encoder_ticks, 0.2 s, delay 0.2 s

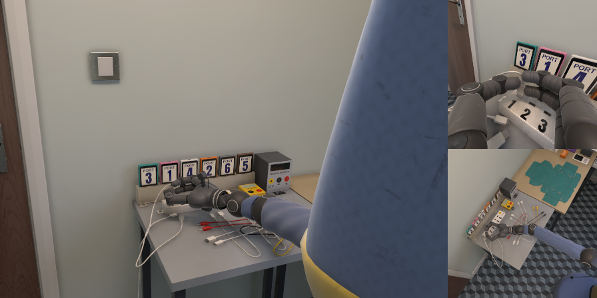R joints 15 0 25 67 -34 -1 73, 977 -340 81, 98 19 -10, 20 -97 11, 2, tips 0 -14 159, 15 7 158, -15 14 159. Torso joints 935. Base. Camera 47 349 602, 67 -67 -31, -70 -72 4
2213,2045,2332,2815,1658,2032,2875,2,0,-14,159,15,7,158,-15,14,159,935,0,0,2048

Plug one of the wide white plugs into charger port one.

2195,2045,2327,2856,1662,1987,2879,0,0,-5,153,15,5,156,-15,6,156,935,0,0,2048
